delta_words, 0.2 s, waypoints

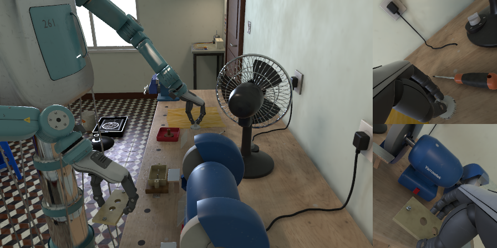R -170 441 554, 0 100 0, 98 0 -22, 49, tips 15 13 124, 22 77 126, 3 77 125. L 28 502 1159, 0 100 0, -97 0 -22, 5, tips 15 -35 124, 21 -55 125, 4 -55 125. Base. Camera 577, -1 41 91, 100 2 0

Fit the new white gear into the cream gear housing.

R up 1 close 15t501518497i500488498m500494499 L left 6 up 17 near 21 cw 1 tipleft 1 close 5t500494498i500504498m500501500 B500500500
